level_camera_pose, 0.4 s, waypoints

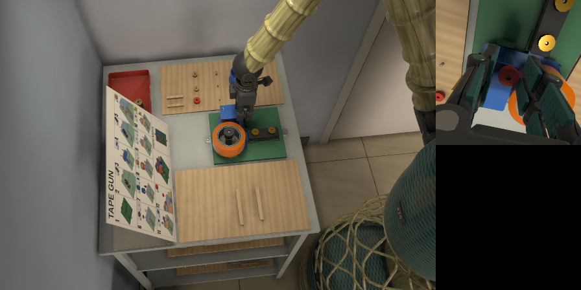R 73 1175 743, -1 100 0, 9 0 -100, 33. Base. Camera 1286, -1 89 46, 100 1 0
R518794436499600500509500400033 B500500500

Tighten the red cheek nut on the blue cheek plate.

R517794435500600500582500443033 B500500501
